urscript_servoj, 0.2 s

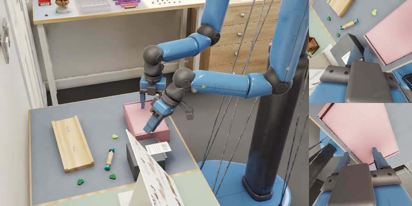R joints -27 9 91 0 -100 -38, 447 -27 89, 0 0 -100, 91 -42 0, 70. L joints -13 -6 106 -4 -69 -38, 506 135 112, 52 -5 -85, -68 -64 -37, 22. Torso joints 803. Base. Camera 774 1085 914, -23 -78 -57, -96 29 0
servoj([-0.4766, 0.1566, 1.5876, -0.0002, -1.7444, -0.6559]) # right
rq_move(64) # right
servoj([-0.2197, -0.1051, 1.8571, -0.0654, -1.2082, -0.6691]) # left
rq_move(195) # left
set_torso([0.803])
set_base([0.000, 0.000, 0.0000])

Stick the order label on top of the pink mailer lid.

servoj([-0.4680, 0.2528, 1.5225, -0.0059, -1.7627, -0.6656]) # right
rq_move(171) # right
servoj([-0.1964, -0.2824, 1.9662, -0.1376, -0.9905, -0.8823]) # left
